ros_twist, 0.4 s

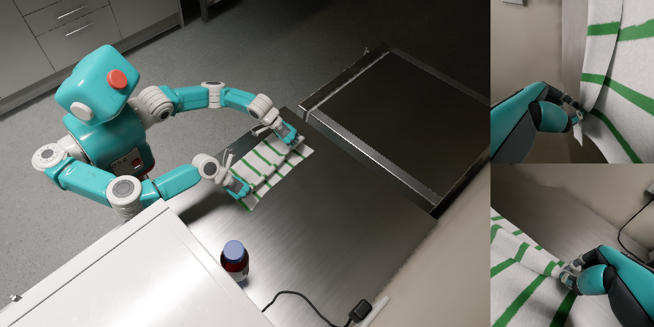R 375 213 935, -4 44 -90, 99 12 2, 0, tips 11 26 81, 11 36 82, 4 30 42, -7 28 38, -15 27 35. L 355 424 936, 26 48 -84, -96 23 -17, 0, tips 10 -27 80, 11 -36 82, 4 -30 42, -7 -28 38, -15 -27 35. Camera 735 -118 1798, -42 37 -83, 67 74 -1

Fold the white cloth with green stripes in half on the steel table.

right_twist: {linear: {x: 0.014, y: 0.001, z: -0.031}, angular: {x: -0.02, y: 0.00, z: 0.01}}
right_gripper: {position: 0.000}
right_thumb: {thumb_x: 0.000, thumb_y: 0.000, thumb_z: 0.000}
right_index: {index_x: 0.000, index_y: 0.000, index_z: 0.000}
right_middle: {middle_x: 0.000, middle_y: 0.000, middle_z: 0.000}
right_ring: {ring_x: 0.000, ring_y: 0.000, ring_z: 0.000}
right_little: {little_x: 0.000, little_y: 0.000, little_z: 0.000}
left_twist: {linear: {x: 0.014, y: 0.001, z: -0.028}, angular: {x: -0.01, y: -0.01, z: -0.01}}
left_gripper: {position: 0.000}
left_thumb: {thumb_x: 0.000, thumb_y: 0.000, thumb_z: 0.000}
left_index: {index_x: 0.000, index_y: 0.000, index_z: 0.000}
left_middle: {middle_x: 0.000, middle_y: 0.000, middle_z: 0.000}
left_ring: {ring_x: 0.000, ring_y: 0.000, ring_z: 0.000}
left_little: {little_x: 0.000, little_y: 0.000, little_z: 0.000}
